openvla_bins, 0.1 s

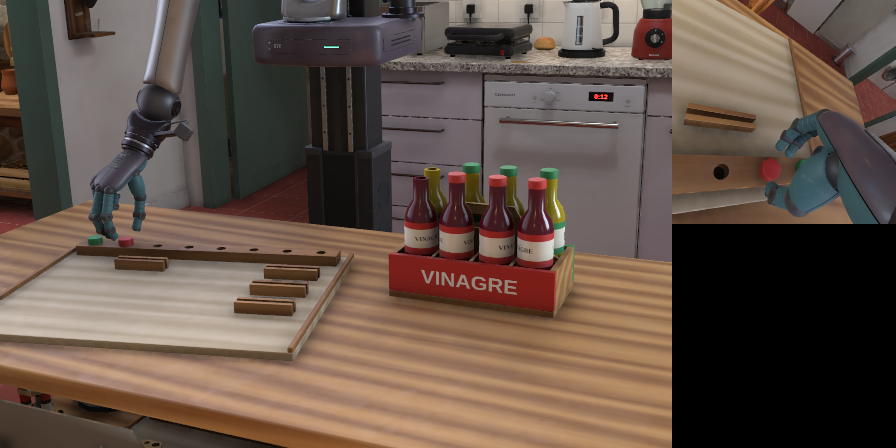R -379 7 1664, 3 96 29, -67 24 -71, 39, tips 15 20 124, 23 74 125, 6 74 126, -10 40 66, -21 39 59. Base. Camera 535, -3 -96 -29

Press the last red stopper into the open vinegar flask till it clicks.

128 131 129 128 128 128 81 128 130 128 128 126 128 128 126 128 128 128 128 128 128 128 128 128 128
